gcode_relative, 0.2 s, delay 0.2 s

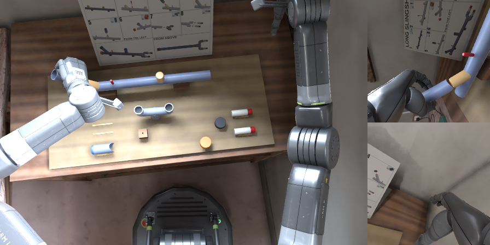R 741 -274 276, 5 -1 -100, 99 -11 5, 96, tips 15 -12 123, 21 106 124, 4 106 125, -13 107 122, -28 104 102. L 593 344 175, 12 68 -72, -99 8 -9, 26, tips 15 -25 124, 23 -66 125, 6 -66 125, -10 -43 56, -22 -42 51. Base. Camera 267 -2 1019, 21 -1 -98, -2 -100 1

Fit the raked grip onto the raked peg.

T2 G91 G1 X0.0 Y0.0 Z0.0 A0.0 B0.0 C0.0 S11.6
T2 M100 (thumb) -0.1 1.3 0.0
